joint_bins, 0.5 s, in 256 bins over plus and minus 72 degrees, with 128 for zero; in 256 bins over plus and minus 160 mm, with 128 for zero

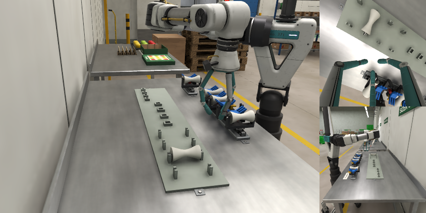R joints 106 39 -95 95 -79 96 17, 517 -124 123, -7 -5 -100, -78 -62 8, 36, tips 0 -24 199, 21 12 200, -22 13 200. Torso joints 291. Base. Camera 1272 65 438, -82 -43 -37, -47 88 2

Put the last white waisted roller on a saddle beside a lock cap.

121 125 126 98 122 119 101 53 128 128 128 128 128 128 128 128 128 128 128 128 128
